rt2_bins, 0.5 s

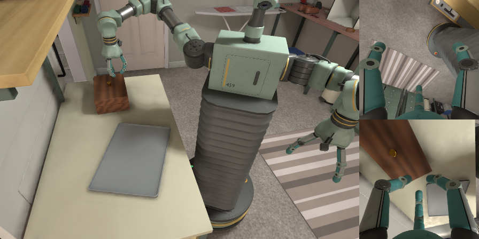R 59 -620 224, 0 0 -100, 43 90 0, 37, tips 0 -27 147, 23 13 147, -23 13 147. L 363 269 240, 0 0 -100, 0 -100 0, 142, tips 0 82 147, 71 -41 147, -71 -41 147. Base. Camera 902 -45 764, -72 -20 -66, -28 96 3

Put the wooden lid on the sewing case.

1 128 128 128 128 128 128 189 128 128 128 128 128 128 128 128 128 128 128 128 128 128 128 0 128 128 128 128 128 128 128 128 128 128 128 128
